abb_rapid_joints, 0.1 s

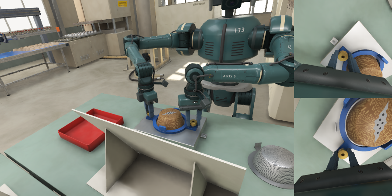R joints 97 47 -107 96 -86 78 -98, 485 -241 61, -1 0 -100, 57 82 0, 29. L joints 79 5 -82 75 78 -94 98, 484 -36 61, 0 0 -100, 50 -87 0, 29. Torso joints 393. Base. Camera 1037 129 478, -74 -50 -45, -51 85 -11
T_ROB_R: MoveAbsJ [97.1,47.4,-106.9,96.1,-86.1,78.1,-97.7], vmax, fine, tool0;
T_ROB_R: g_MoveTo 28.6;
T_ROB_L: MoveAbsJ [79.4,5.0,-82.1,74.8,77.7,-93.7,98.5], vmax, fine, tool0;
T_ROB_L: g_MoveTo 28.8;
Set_torso [393.2];
Set_base [0.0,0.0,0.0];

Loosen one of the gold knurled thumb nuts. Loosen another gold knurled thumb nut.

T_ROB_R: MoveAbsJ [96.4,47.6,-105.7,96.2,-86.6,78.4,-126.2], vmax, fine, tool0;
T_ROB_R: g_MoveTo 0.0;
T_ROB_L: MoveAbsJ [78.5,5.0,-80.7,74.8,76.6,-94.2,126.1], vmax, fine, tool0;
T_ROB_L: g_MoveTo 0.0;
